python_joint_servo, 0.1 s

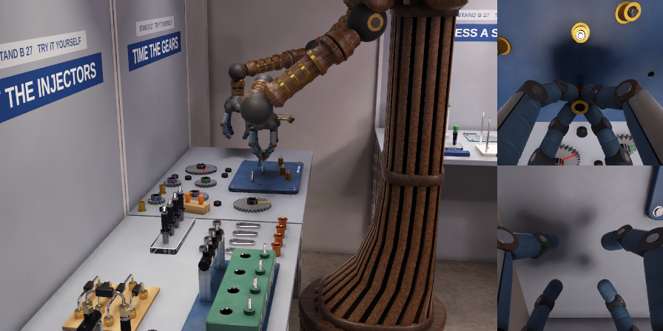R joints 67 68 -104 104 65 -82 -5, 615 -370 109, 0 0 -100, 70 71 0, 79, tips 0 -49 179, 50 0 179, 0 50 179, -50 0 179. L joints 24 54 -100 113 53 -96 46, 456 -64 105, 0 0 -100, -71 70 0, 15, tips 0 16 178, 17 0 178, -1 -19 178, -18 0 177. Torso joints 444. Base. Camera 162 2208 742, 15 -95 -29, -99 -15 0
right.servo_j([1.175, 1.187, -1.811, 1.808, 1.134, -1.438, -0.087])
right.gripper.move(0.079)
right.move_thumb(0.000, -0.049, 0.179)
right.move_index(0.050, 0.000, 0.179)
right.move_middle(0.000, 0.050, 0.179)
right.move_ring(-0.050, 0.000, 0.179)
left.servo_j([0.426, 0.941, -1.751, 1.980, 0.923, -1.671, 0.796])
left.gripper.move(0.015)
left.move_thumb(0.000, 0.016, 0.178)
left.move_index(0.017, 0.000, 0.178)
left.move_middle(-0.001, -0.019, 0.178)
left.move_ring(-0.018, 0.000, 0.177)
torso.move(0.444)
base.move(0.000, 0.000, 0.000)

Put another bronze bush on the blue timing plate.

right.gripper.move(0.080)
right.move_thumb(0.000, -0.049, 0.178)
right.move_ring(-0.049, 0.000, 0.179)
left.servo_j([0.428, 0.938, -1.755, 1.974, 0.918, -1.665, 0.791])
left.gripper.move(0.001)
left.move_thumb(0.000, 0.002, 0.170)
left.move_index(-0.004, -0.001, 0.165)
left.move_middle(-0.001, 0.002, 0.166)
left.move_ring(0.001, 0.000, 0.166)
